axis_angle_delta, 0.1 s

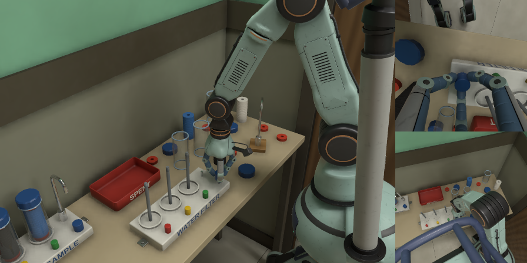R 296 1 884, 0 0 -100, 66 75 0, 22, tips 0 -17 146, 18 10 146, -16 10 147. Base. Camera 66 868 1619, 27 -80 -54, -95 -31 -2

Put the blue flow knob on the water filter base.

position: 0.0 0.0 -0.5; gripper: 0.6; thumb: 0.0 1.4 -0.7; index: -1.6 -1.0 -0.9; middle: 1.7 -1.1 -1.0
base: 0.0 0.0 0.0
